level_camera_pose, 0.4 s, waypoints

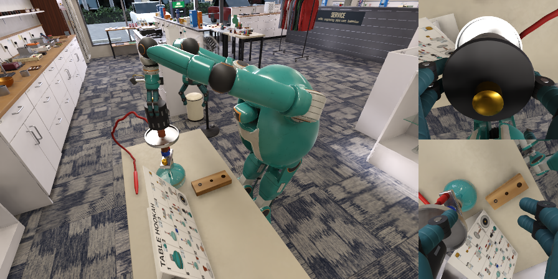R -84 395 855, 0 100 -1, 99 0 -17, 71, tips 0 -45 146, 12 44 146, -12 43 146. L -243 374 771, -9 100 -2, -10 1 99, 84, tips 0 52 145, 12 -49 147, -12 -49 146. Base. Camera 818, -2 58 81, 100 4 0
R479599464500600499599500483071t500500500i500500500m500500500 L439593443491600498490501599084t500500500i500500500m500500500 B500500500

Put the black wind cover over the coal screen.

R479599464500600499599500483073t500499500i500501500m500501500 L439606443491600499490501599069t500475498i500520499m500520499
